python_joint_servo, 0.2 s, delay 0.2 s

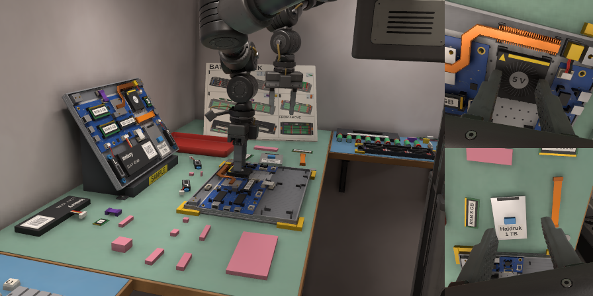R joints 92 56 -120 132 -68 -17 53, 349 -350 973, 0 0 -100, -94 -33 0, 51. L joints 71 -20 -112 65 -69 -10 0, 409 -110 860, 0 0 -100, 5 -100 0, 40. Torso joints 871. Base. Camera 95 987 1222, 30 -91 -27, -95 -32 3
right.servo_j([1.605, 0.982, -2.092, 2.303, -1.179, -0.303, 0.919])
right.gripper.move(0.051)
left.servo_j([1.240, -0.343, -1.954, 1.142, -1.202, -0.173, -0.004])
left.gripper.move(0.040)
torso.move(0.871)
base.move(0.000, 0.000, 0.000)

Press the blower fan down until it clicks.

right.servo_j([1.604, 0.983, -2.092, 2.297, -1.178, -0.300, 0.913])
left.servo_j([1.213, -0.355, -1.978, 1.089, -1.175, -0.169, -0.039])
